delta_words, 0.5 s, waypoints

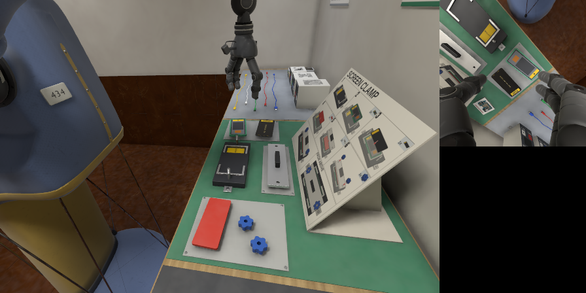R 72 250 787, 0 100 0, -51 0 86, 103, tips 0 -65 177, 15 60 178, -15 60 178. Camera 445, -3 53 85, 100 6 0

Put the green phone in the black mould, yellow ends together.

R left 12 down 44 away 26 tipaway 1 ccw 21 close 11t500508500i500493500m500493500
